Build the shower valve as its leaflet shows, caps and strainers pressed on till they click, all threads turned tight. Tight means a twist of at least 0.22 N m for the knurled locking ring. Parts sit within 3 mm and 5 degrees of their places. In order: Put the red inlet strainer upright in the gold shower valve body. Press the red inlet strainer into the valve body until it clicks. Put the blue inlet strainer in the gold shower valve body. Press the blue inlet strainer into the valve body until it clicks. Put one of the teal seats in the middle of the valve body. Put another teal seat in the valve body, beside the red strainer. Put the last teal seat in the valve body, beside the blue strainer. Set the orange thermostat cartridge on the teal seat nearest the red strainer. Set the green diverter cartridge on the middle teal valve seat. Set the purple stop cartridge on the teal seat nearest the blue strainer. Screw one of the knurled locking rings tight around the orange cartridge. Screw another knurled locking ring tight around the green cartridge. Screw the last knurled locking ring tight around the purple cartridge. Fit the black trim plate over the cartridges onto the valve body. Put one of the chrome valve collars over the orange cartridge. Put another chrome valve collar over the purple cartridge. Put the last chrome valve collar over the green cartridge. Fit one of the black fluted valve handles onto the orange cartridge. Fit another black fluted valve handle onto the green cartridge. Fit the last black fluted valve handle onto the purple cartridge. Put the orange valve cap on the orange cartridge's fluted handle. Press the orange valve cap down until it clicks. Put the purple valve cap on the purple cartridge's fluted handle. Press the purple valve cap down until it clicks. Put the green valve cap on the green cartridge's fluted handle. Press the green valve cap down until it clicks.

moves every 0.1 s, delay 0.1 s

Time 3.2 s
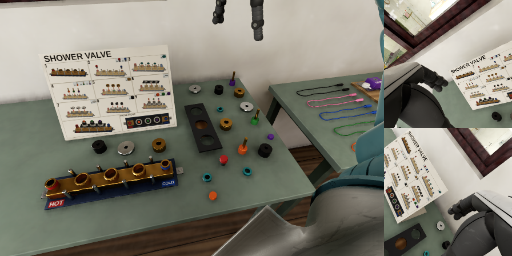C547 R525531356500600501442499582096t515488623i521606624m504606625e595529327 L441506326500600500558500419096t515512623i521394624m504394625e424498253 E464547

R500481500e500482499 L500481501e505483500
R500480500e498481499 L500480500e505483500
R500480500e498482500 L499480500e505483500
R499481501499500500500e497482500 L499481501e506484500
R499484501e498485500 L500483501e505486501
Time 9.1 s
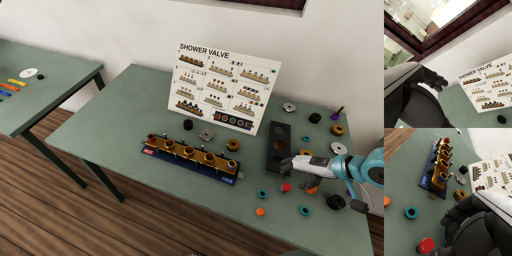C550 R580634311500600500427500568038t515520624i524574625m506573625e636547249 L502508352499600500504500400096t515512623i521394624m504394625e453503297 E498550

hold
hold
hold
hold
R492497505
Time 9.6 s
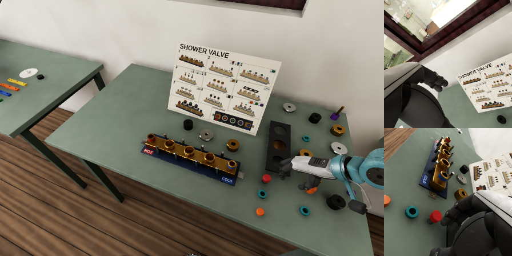C550 R580634312500600500427500568038t515520624i524574625m506573625e636547249 L502508352499600500504500400096t515512623i521394624m504394625e453503298 E498550

R483494510
R475494514e495511516
R471496516500499499500
R476501514
R484507509500500500500
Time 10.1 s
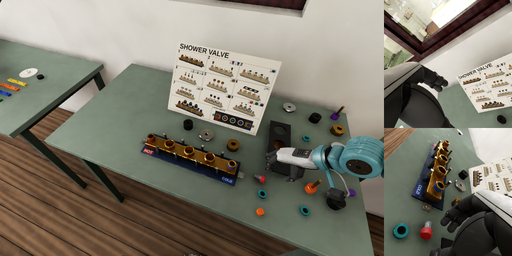C550 R569631318500600500426500568038t515520624i524574625m506573625e634552255 L502508352499600500504500400096t515512623i521394624m504394625e453503297 E497550

R493506504
R498503501
hold
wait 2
Rt500497501i499504501m500496498
Rt500487502i497515502m499483487
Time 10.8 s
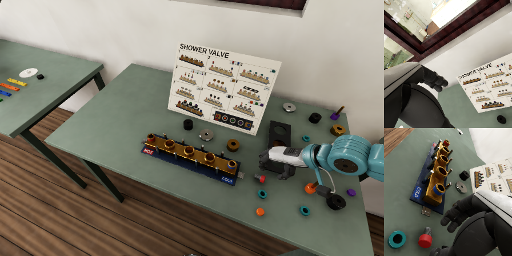C550 R567633320500600500426500568038t515520624i524574625m506573625e632555259 L502508352499600500504500400096t515512623i521394624m504394625e453503297 E498550

Rt500476501i495525500m499473469
Rt500473498i494526497m500476460
Rt500480497i494517496m501488467
hold
Rm501499493
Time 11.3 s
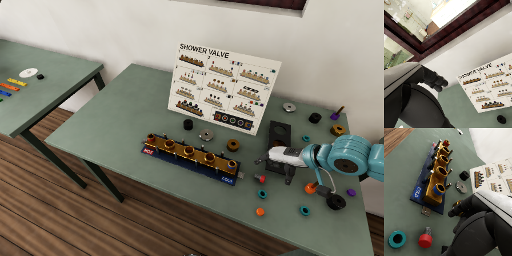C550 R567633320500600500426500568066t515492624i517603625m506543584e632555258 L502508352499600500504500400096t515512623i521394624m504394625e453503297 E498550

Rm500500495
hold
Rt500507501i500491502
R500499500500504500500t500513501i500485502
R499499500500508500500t500515501i500483501
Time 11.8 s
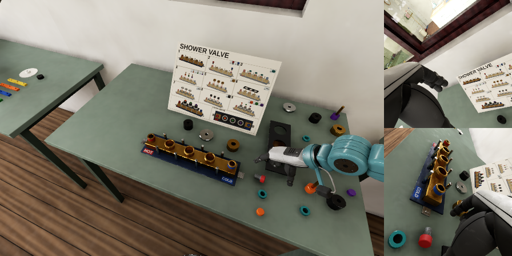C550 R567633320500600500427500568065t515492624i515601625m506543574e632555258 L502508352499600500504500400096t515512623i521394624m504394625e453503297 E498550

R499499500500513500500t500513500i500487500
R499498500500516500500t500513500i500488500
R499497501500518500500t500514500i500487500
R498498501500518500500t500513500i500489500
R498498500500519500500t500506500i500495500
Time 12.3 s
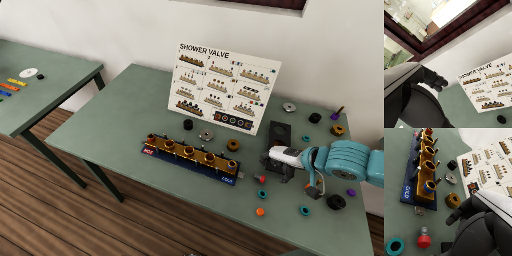C550 R566632320500600500445500583035t515511624i515580625m506543574e632557257 L502508352499600500504500400096t515512623i521394624m504394625e453503297 E498550

R499498500500519500500t501521496i502480496m500500497
R499498501500519500500t500501500i500499500m500501500
R499499501500519500500t500506499i500493499
R499499501500519500500t500493502i499509502m500500502
R499498501500518500500t500496501i499505501
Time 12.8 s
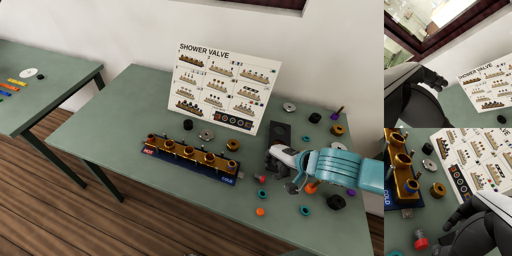C550 R566632320500600500481500598016t515525623i516567625m506544574e629563258 L502508352499600500504500400096t515512623i521394624m504394625e453503297 E498550

R498498500500518500500
R498499500500518500500e491512508
R499500500500519500500
R499500501500519500500
R498501500500518499500
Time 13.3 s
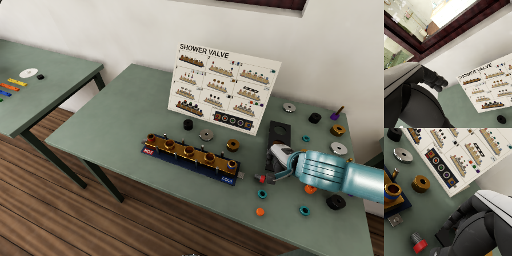C550 R565631320499600500515500599022t515521625i515573626m506543575e625571261 L502508352499600500504500400096t515512623i521394624m504394625e453503298 E498550

R499501501500518499500
R499502501500518500500
R499503500500517500500
R499506500500513500500
R499507500500509500500
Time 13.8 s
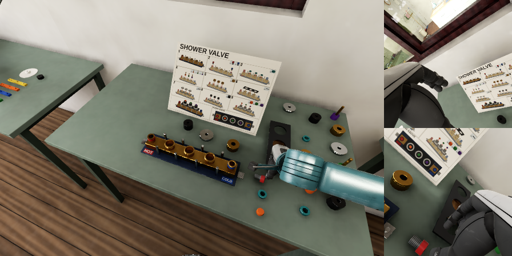C550 R564632321500600500544500590022t515521625i515573626m506543575e619578264 L502508352499600500504500400096t515512623i521394624m504394625e453503298 E498550

hold
R500501500500501499500
hold
R500500500500500500500
R500502501
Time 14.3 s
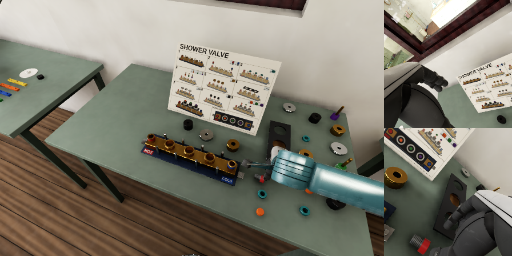C550 R564634321500600500551500586022t515521625i515573626m506543575e616581265 L502508352499600500504500400096t515512623i521394624m504394625e453503298 E497550

R500511501e500501501
R499520501
R500524501500499500500
R500525501
R500523500
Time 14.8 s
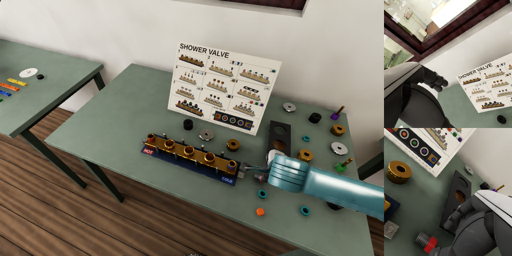C550 R564642321500600500551500586022t515521625i515573626m506543575e615583264 L502508352499600500504500400096t515512623i521394624m504394625e453503297 E498550

R500519500
R500511500
R500504500
hold
hold
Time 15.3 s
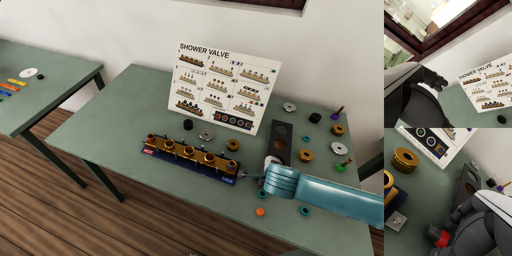C550 R564648321500600500551500586022t515521625i515573626m506543575e614585264 L502508352499600500504500400096t515512623i521394624m504394625e453503297 E498550

Rt500504500i500496500
Rt500507500i500494500
Ri500494500
Rt500505500i500494500
Rt500505500i500494500
Rt500505500i500494500
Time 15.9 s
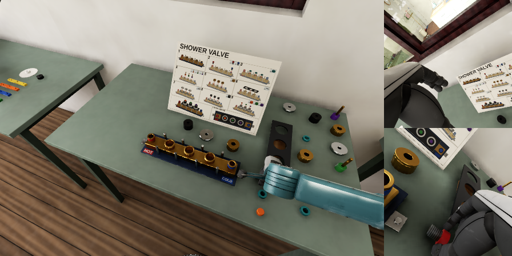C550 R564648321500600500551500586013t515527625i515567626m506543574e614585264 L502508352499600500504500400096t515512623i521394624m504394625e453503297 E498550

Rt500507498i501492498m500500499
Rt501514495i502485494m500500497
R500499500t502521493i504479492
R500491500t502521493m500500497
R500480500t502522493m500500497
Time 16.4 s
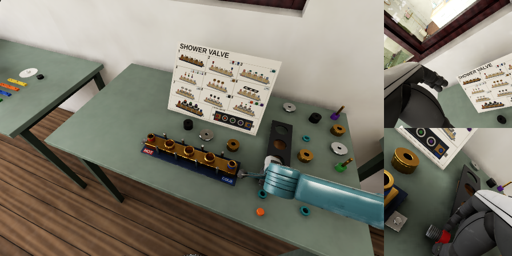C550 R564648321500600500551500586010t515528624i515563625m506543572e614585264 L502508352499600500504500400096t515512623i521394624m504394625e453503297 E498550

R500469502500499500500m500500497
R498460504m500500497e507485509
R496455507500497500500e506484513
R495455510500495500500t503521493m500500497e503485514
R493458514500493500500
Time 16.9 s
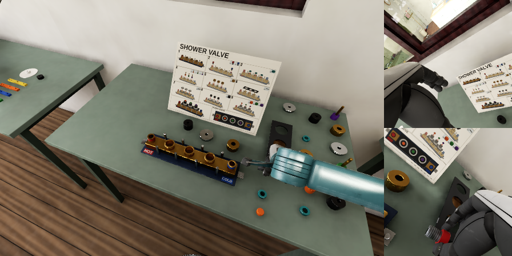C550 R563629323500600500547500588009t514529624i517563625m506543568e617577269 L502508352499600500504500400096t515512623i521394624m504394625e453503298 E497550

R492464517500492500500t504521493m500500497
R492478515500493500500
R493490512500495500500m500501498
R496497507500497500500
hold
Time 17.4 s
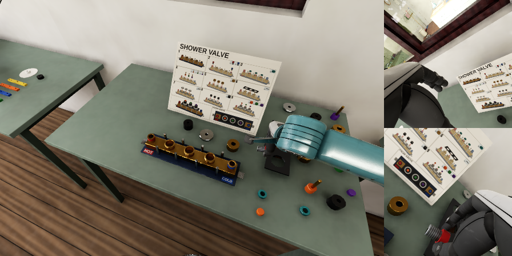C550 R559616330500600500537500593010t516529624i517563625m506544564e615575274 L502508352499600500504500400096t515512623i521394624m504394625e453503298 E498550

hold
hold
B502502501
B507509505
L499500501500500499500 B515518510
B523527515
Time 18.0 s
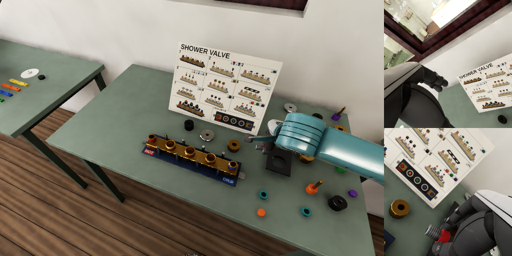C550 R559616331499600501537500593010t516529624i517563625m506544564e614575275 L502508352499600500504500400096t515512623i521394624m504394625e452503298 E497550

B529535520
B533541523
B537545525
B539548526
L499501501 B539549527
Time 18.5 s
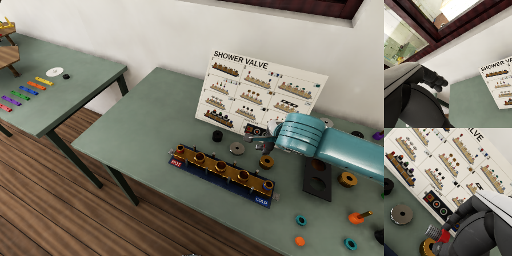C550 R559616331500600500537500593010t516529624i517563625m506544564e612575278 L502508352500600500504500400096t515512623i521394624m504394625e449503300 E497550

Rt504521493m500501499 B538547526
B535543524
B531538521
B526531518
B519523513
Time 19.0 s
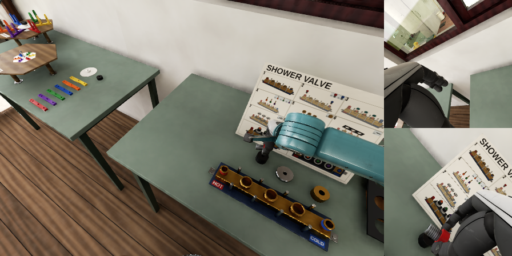C550 R559616331500600500537500593010t517529624i517563625m506545563e616575274 L502508352500600500504500400096t515512623i521394624m504394625e453503297 E498550

B512515508
hold
hold
hold
hold
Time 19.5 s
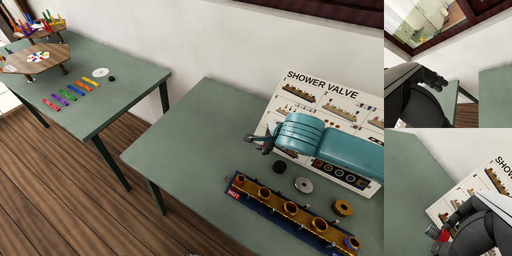C550 R559616331500600500537500593010t517529624i517563625m506545563e615575274 L502508352500600500504500400096t515512623i521394624m504394625e453503298 E498550

hold
hold
hold
hold
E492500
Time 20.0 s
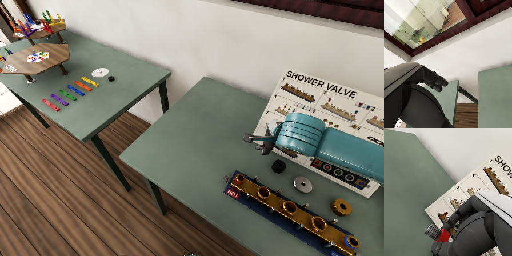C550 R559616331500600500537500593010t517529624i517563625m506545563e615575274 L502508352500600500504500400096t515512623i521394624m504394625e453503298 E497550

E468500
E436500
E406500
E389500
E390500
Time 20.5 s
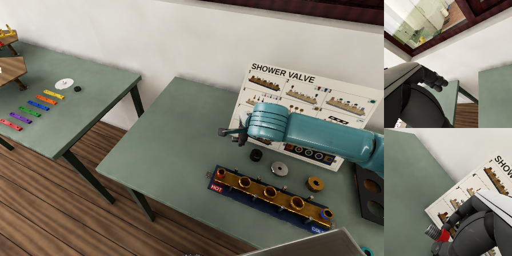C550 R535616341500600500515500599010t517529624i517563625m506545563e603575299 L475508349500600500527500404096t515512623i521394624m504394625e439503285 E484550

E409500
E442500
hold
hold
hold
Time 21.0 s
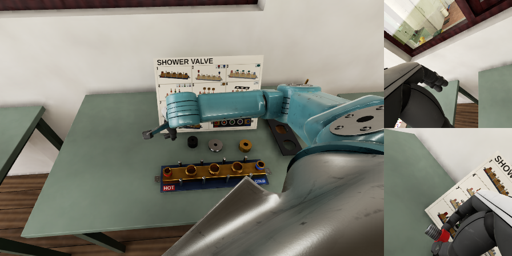C550 R484616345500600500470500595010t517529624i517563625m506545563e564575336 L427508326500600500566500425096t515512623i521394624m504394625e423503252 E459550

hold
hold
hold
R497508504500504500500
R493518510500508500500
R488528515500513500500
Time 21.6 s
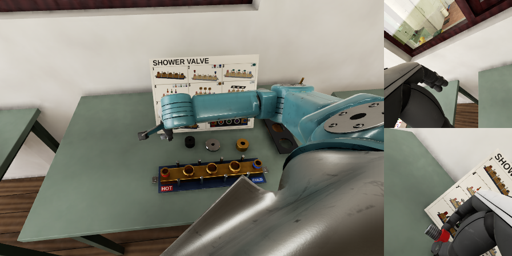C550 R482619347500600500475500597010t517529624i517563625m506545563e561577336 L427508325500600500567500425096t515512623i521394624m504394625e422503252 E458550

R485535519500516500500
R485541519500517500500
R486541518500516500500
R490534513501512500500e479512492
R493525508501507500500
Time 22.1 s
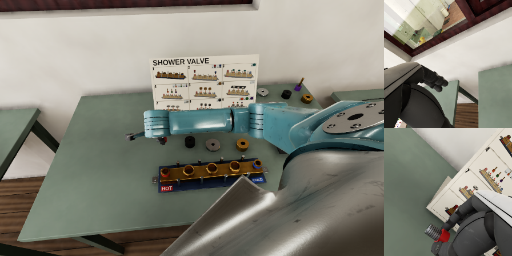C550 R475639356500600500502500600010t517529624i517563625m506545563e548586331 L427508325500600500567500425096t515512623i521394624m504394625e422503252 E458550

R497513504
R499505501500501500500
hold
hold
R500506500500500501500
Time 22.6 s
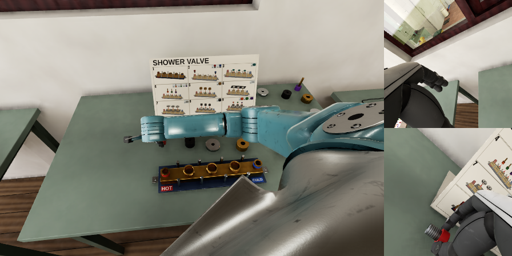C550 R474642357500600500505500600010t517529624i517563625m506545563e546587330 L427508325500600500567500425096t515512623i521394624m504394625e422503252 E458550

R500512500
R500514500
R500513499
R500509499
hold
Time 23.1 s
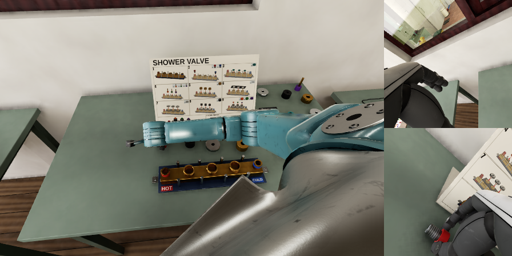C550 R474649357500600500505500600010t517529624i517563625m506545563e546589328 L427508325500600500567500425096t515512623i521394624m504394625e422503252 E458550

hold
hold
Rt501511497i500490497
Rt501500500i500499500
Rt500499500i500501500
Rt500499500i501501500
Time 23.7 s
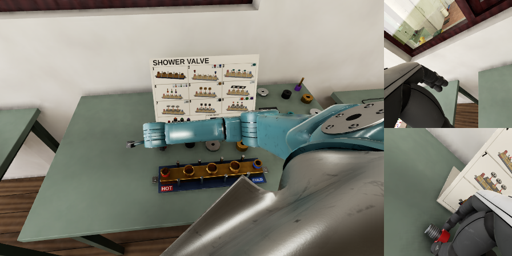C550 R474649357500600500505500600013t517527625i517565626m506545563e546589328 L427508325500600500567500425096t515512623i521394624m504394625e422503252 E458550

Rt500499500i501502500
Rt500498500i501502500
Rt499495500i500505500m500499504
Rt498496500i498504500m500498507
Ri498503500m500498507
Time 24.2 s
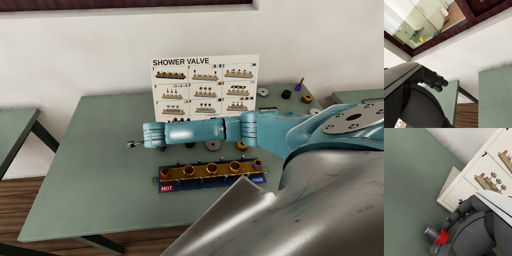C550 R474649357500600500505500600019t517523624i517570626m506544566e546589328 L427508325500600500567500425096t515512623i521394624m504394625e422503252 E458550

Rm500499507
Rm500500505
Rm500500502
Rm500501502
hold
R500493500
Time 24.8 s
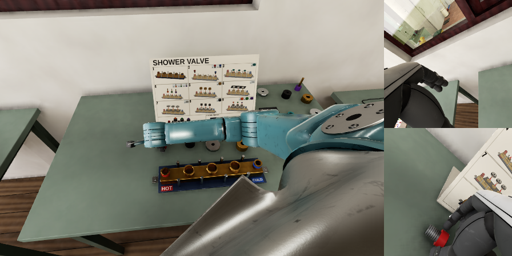C550 R474649357500600500505500600020t516522624i516571626m506544574e546589328 L427508325500600500567500425096t515512623i521394624m504394625e422503252 E458550

R500482500
R500475500
R500475499
R500481500
R500491500
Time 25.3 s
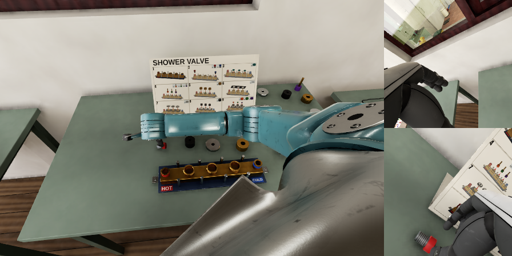C550 R474638357499600500505500600020t516522624i516571626m506544574e547586330 L427508325500600500567500425096t515512623i521394624m504394625e422503252 E458550

hold
hold
R502500500500500504500t499498500i499503500e508497502
R505499500501500508500t499497500
R508499500501500512500
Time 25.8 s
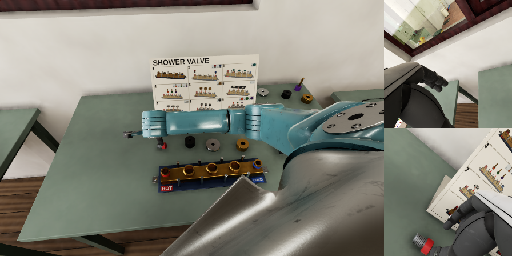C550 R475637357494600501505500600023t515521624i515573626m506544574e550585331 L427508325500600500567500425096t515512623i521394624m504394625e423503252 E458550

R510499500501500516500
R511499500501500518500
R511499499501500518500
R511500499501500518500
R511501499501500518500
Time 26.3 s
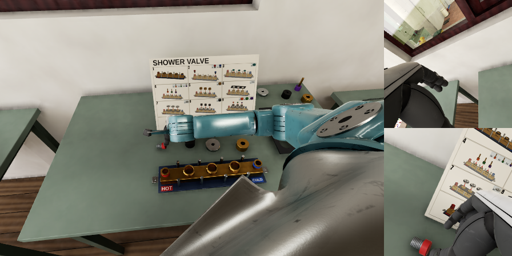C550 R479636357466594502506500600024t515519624i515574626m506544574e565584329 L427508325500600500567500425096t515512623i521394624m504394625e422503252 E458550

R511501500501500518500
R511502500501500518500
R511504499501500518500
R510505499501500517500
R507508500500500513500
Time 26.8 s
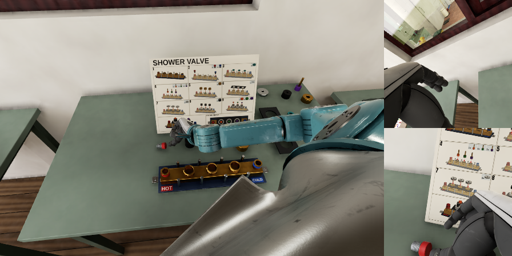C550 R484637356435576504506500600024t515519624i515574626m506544574e583581322 L427508325500600500567500425096t515512623i521394624m504394625e422503252 E458550

R505509500500500509500e507501493
R502506499
hold
hold
hold
R494504500500501496500
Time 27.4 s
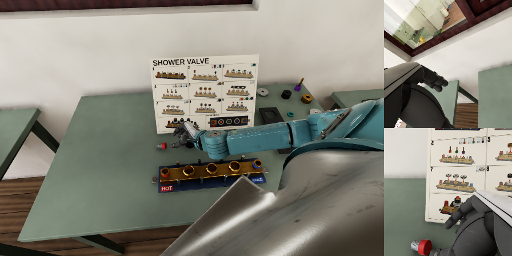C550 R485640356429571504506500600024t515519624i515574626m506544574e585581320 L427508325500600500567500425096t515512623i521394624m504394625e422503252 E458550

R487509500500501493500
R483513500500501493500
R482516500499501495500
R484517500
R488515500500500499500
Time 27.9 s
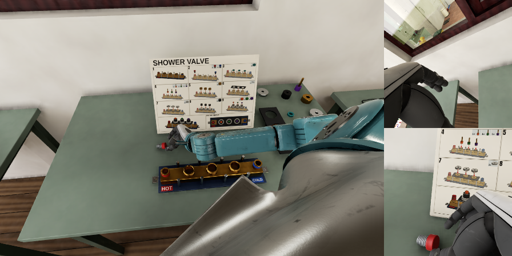C550 R479645356436577505507500600024t515519624i515574626m506544574e577587320 L427508325500600500567500425096t515512623i521394624m504394625e422503252 E458550

R493509501
hold
R500500500
hold
hold
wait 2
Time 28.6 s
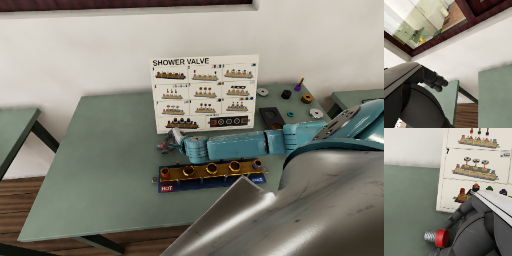C550 R475649356437577505507500600024t515519624i515574626m506544574e573591319 L427508325500600500567500425096t515512623i521394624m504394625e422503252 E458550

R501500500
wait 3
Rt500506500i500494500
hold
Rt500506500i500494500
Rt500505500i500493500
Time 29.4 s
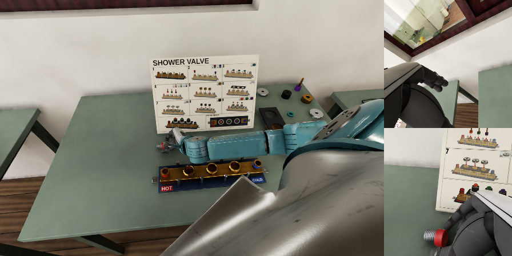C550 R476649356437577505507500600017t515524625i515569626m506544574e573590319 L427508325500600500567500425096t515512623i521394624m504394625e422503252 E458550

Rt500505500i500494500
Rt500505500i500493500
Rt501504499i501494498
Rt501512496i502486495m500500497
Rt502521493i504479492
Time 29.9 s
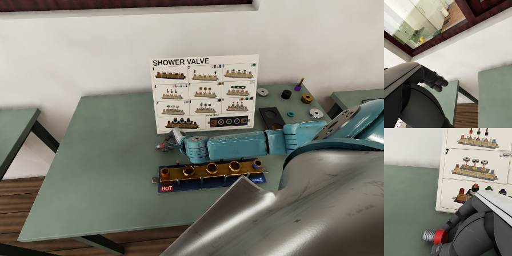C550 R476649356437577505507500600012t515527625i515564626m506544574e573590319 L427508325500600500567500425096t515512623i521394624m504394625e422503252 E458550

Rt502524491i504478491m500500497
R500494500t502524492i504478492m500500497
R499484500i503477491m500500497
R498480501500501496500m500500497
R498484501499501490500m500500497
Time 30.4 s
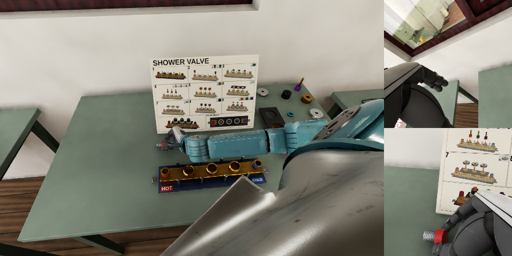C550 R475645356437578505507500600010t515528624i515563625m506544569e573589321 L427508325500600500567500425096t515512623i521394624m504394625e422503252 E458550

R497490500499500485500e485494515
R497495500499500483500m500500497
R497498500498500482500
R496499500498500482500m500500497
R496499500499499482500
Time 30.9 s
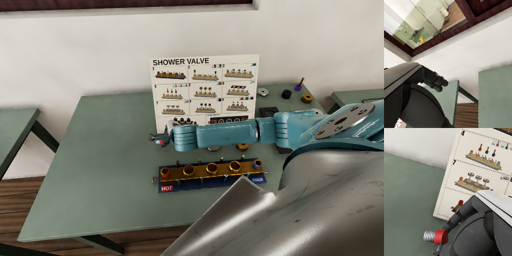C550 R475641356462592503508500600010t515528624i515563625m507544565e563587327 L427508325500600500567500425096t515512623i521394624m504394625e423503252 E458550

R497500500499499482500
R497500500498500482500
R496499500498501482500
R496499500499500482500
R496500501499500482500
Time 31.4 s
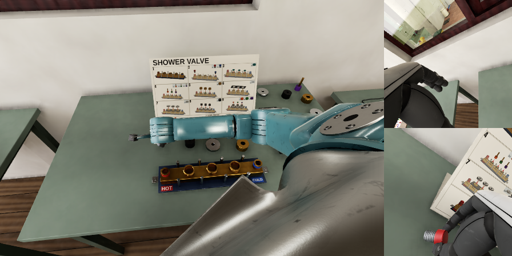C550 R474641356494600500508500600010t515528624i515563625m507544564e547588329 L427508325500600500567500425096t515512623i521394624m504394625e423503252 E458550

R497501500499500482500
R497500500499500482500
R497500500499500482500
R496501500498500482500e467492498
R496501500498500482500
